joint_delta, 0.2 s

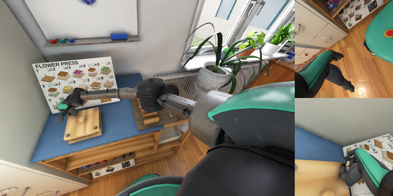R joints 71 3 -89 52 54 -32 16, 620 112 862, 20 2 -98, 69 70 16, 1, tips 20 34 105, 20 57 107, 6 45 63, -10 43 56, -22 42 51. L joints -15 39 -54 57 -44 -21 100, 50 374 457, -34 19 -92, -94 -2 34, 96, tips 15 12 123, 21 -106 124, 4 -106 125, -13 -107 122, -28 -104 102. Torso joints 311. Base. Head -33 43. Camera 95 -45 1369, 58 -40 -71, -54 -84 3

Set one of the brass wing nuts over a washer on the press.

R504503503508498493503499t501508497i501490494m500500500r500499500l500500500 L499500501501498500501500t500500500 B500500500
